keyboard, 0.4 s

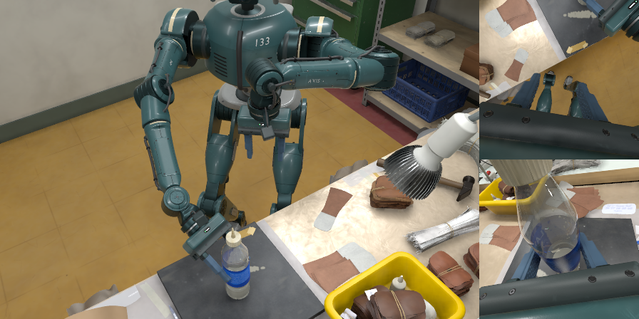R -51 869 566, 67 48 -57, -64 -1 -76, 59. L 27 679 745, 1 100 1, -98 1 19, 60. Camera 1733, -3 68 73, 100 5 0

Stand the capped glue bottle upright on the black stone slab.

R> r5 w1 z33
